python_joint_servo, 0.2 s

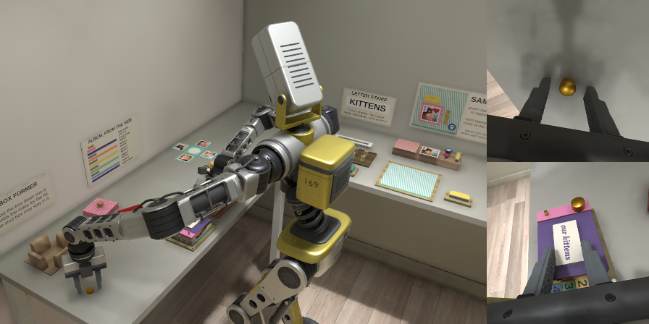R joints 74 14 -107 104 -111 20 0, 306 170 58, -8 82 -57, 100 9 0, 34. L joints 97 82 -123 73 -81 66 -41, 364 586 21, 0 0 -100, -50 -86 0, 44. Torso joints 394. Base. Camera -529 1112 1007, 49 -71 -50, -81 -58 3
right.servo_j([1.288, 0.248, -1.860, 1.823, -1.936, 0.346, 0.001])
right.gripper.move(0.034)
left.servo_j([1.698, 1.432, -2.143, 1.276, -1.417, 1.150, -0.720])
left.gripper.move(0.044)
torso.move(0.394)
base.move(0.000, 0.000, 0.000)

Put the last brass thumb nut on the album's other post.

right.servo_j([1.284, 0.248, -1.858, 1.823, -1.947, 0.348, 0.004])
right.gripper.move(0.030)
left.servo_j([1.679, 1.423, -2.147, 1.266, -1.406, 1.129, -0.723])
